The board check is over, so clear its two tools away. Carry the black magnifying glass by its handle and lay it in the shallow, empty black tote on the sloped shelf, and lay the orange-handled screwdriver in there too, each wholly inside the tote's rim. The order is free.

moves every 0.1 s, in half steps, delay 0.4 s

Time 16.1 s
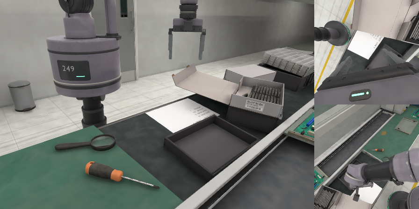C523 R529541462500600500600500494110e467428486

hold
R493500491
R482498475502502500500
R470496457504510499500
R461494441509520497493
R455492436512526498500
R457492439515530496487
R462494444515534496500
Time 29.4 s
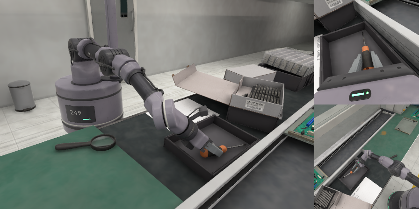C523 R554610401569566529538500408032e460541441

hold
hold
R500496500
R498482498
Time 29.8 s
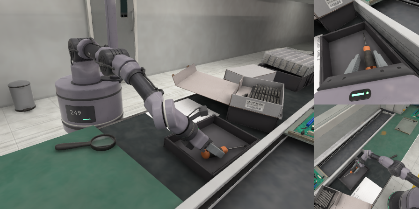C523 R554610401569566529538500408049e460541441

R493464495
R487440490
R482420487
R464416486500502500500
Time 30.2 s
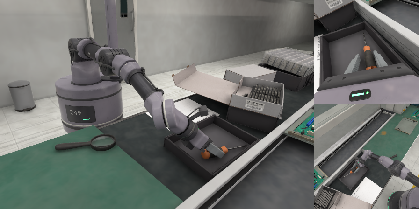C523 R554609401569566529538500408049e460539441

R444422483
R424440484502504500500
R407462486502504502500
R399478488500504502500
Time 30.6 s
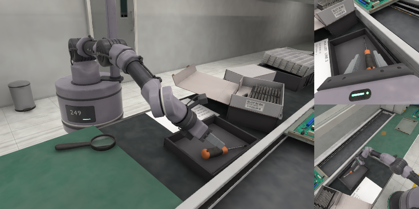C523 R551595398570566529538500408049e457524440

R396488490500504502500
R394492490502504502500
R394492490502504502500
R396490490502504502500
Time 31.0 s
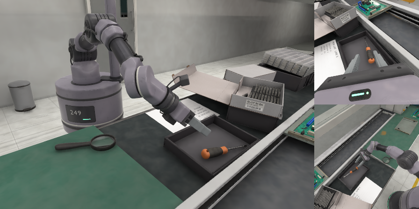C523 R533583395571565526534500406049e446505440

R396490490502504502500
R395492488500504502500
R394492490500504502497
R396492490502504502500
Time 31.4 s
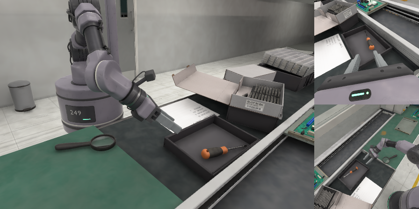C523 R510581392572566522530500405049e434494441

R397490488502504502500
R395492488502506502500
R394492490500506502500
R396492490500504502500
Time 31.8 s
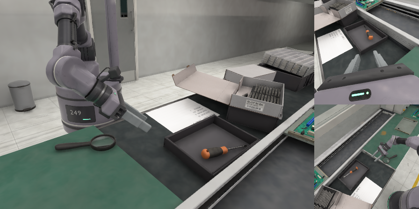C523 R487578390573566519526499403048e421488442

R397492488502504502500
R395492488502504500500
R395492488500504500497
R397494488500506502497
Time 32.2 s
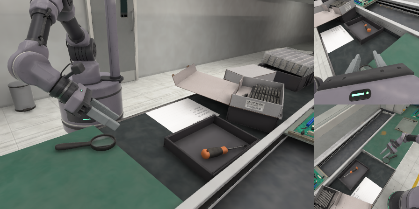C523 R464576388573566516521499402046e410485443

R398498490
R406514491502504502500
R420530492
R458540496
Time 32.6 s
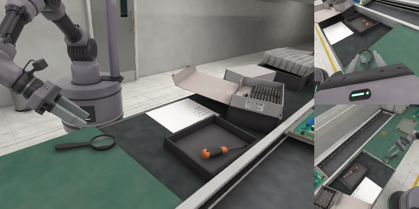C523 R442574385574566513518499402046e398485443

R490540498
R504526501
hold
hold
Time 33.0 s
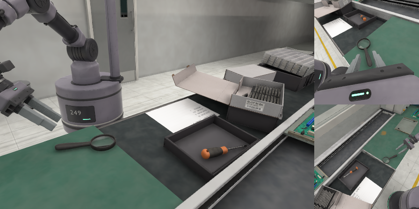C523 R423577384574567511515500401043e390490441

R500500500
R500502500
R504510501
R510522502
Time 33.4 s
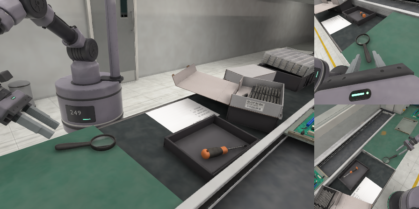C523 R423582384573567511515500401043e390491440

R514536502
R518544503
R518542503
R514534502
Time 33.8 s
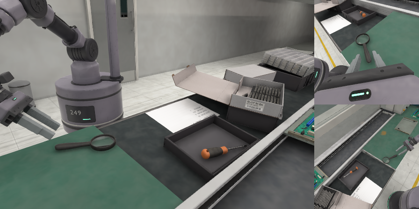C523 R424584384573567511515500401043e390492439

R512528502
R510522502
R506512501
hold
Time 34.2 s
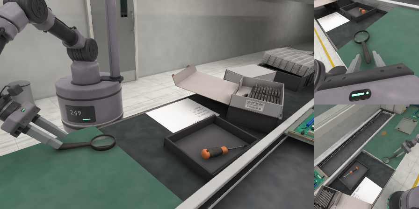C523 R428593384573567512515500401043e391496436

hold
R498500500500500500460
R500500500500500500460
R500500500500500500460
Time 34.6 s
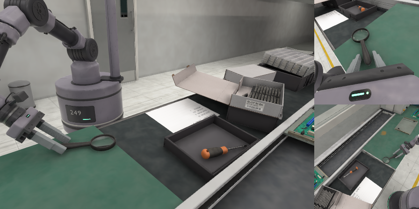C523 R429596385573567511515500401043e392498435

hold
R500500500500500500470
hold
hold
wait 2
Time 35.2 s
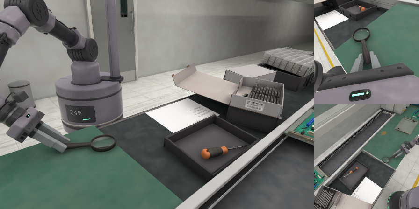C523 R429596385573567511515500401024e392498436

hold
R500486500
R500470500
R500454500
R500446500
R500450500
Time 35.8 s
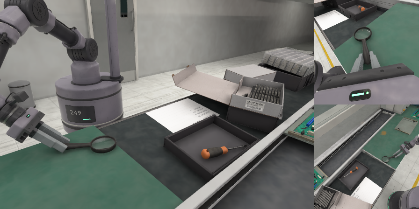C523 R429595385573567511515500401024e392497436

R500464500
R500482500
hold
hold
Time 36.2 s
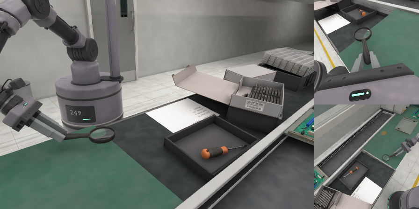C523 R429585385573568511515500401024e393491440

hold
R518498503
R541498506
R567496510500496498500
R585496515502494498500
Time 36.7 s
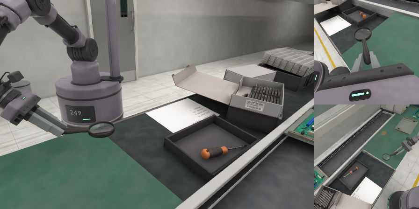C523 R429582385573567511515500401024e393490440

R596496519502492500500
R602496520502492500500
R606496521504490499500
R606496521504490499500
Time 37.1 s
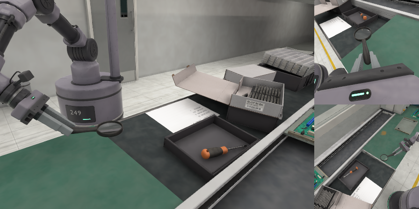C523 R440582386573567513517500401024e400488441

R606496519502490500500
R606494519502490500500
R606494521502492498500
R604496520502492498500
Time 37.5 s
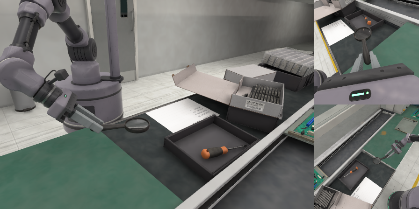C523 R463581391571568520524503403024e413487441

R604496518502490498500
R606496519504490501500
R606494519504492501500
R606496521502492498500
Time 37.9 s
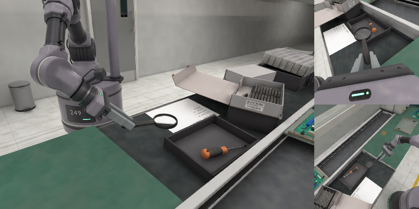C523 R486581395569568526530505405024e426490441

R604500520502490498500
R604508518502490498500
R598528519502492498500
R586552521502492500500
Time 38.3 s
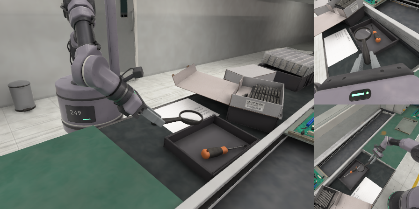C523 R510580399565569533538508408024e439497441

R562576520
R538590518500498498500
R514584512
R503574507
